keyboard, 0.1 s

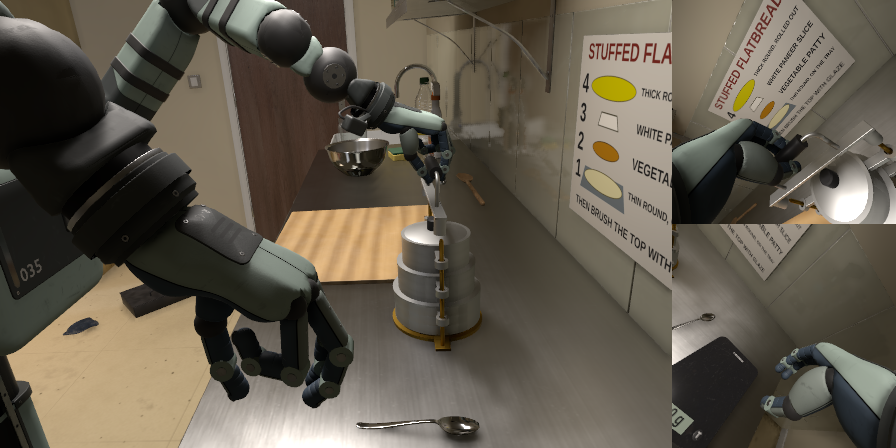R -53 185 238, 0 100 0, 100 0 -9, 34, tips 12 16 105, 20 62 105, 6 63 105, -8 34 55. L 125 182 668, 23 97 8, -97 24 -10, 3, tips 13 -31 105, 20 -46 105, 5 -46 105, -8 -34 54. Base. Camera 418, -3 35 94, 100 9 0

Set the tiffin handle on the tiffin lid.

R> x1 L> q1 x1
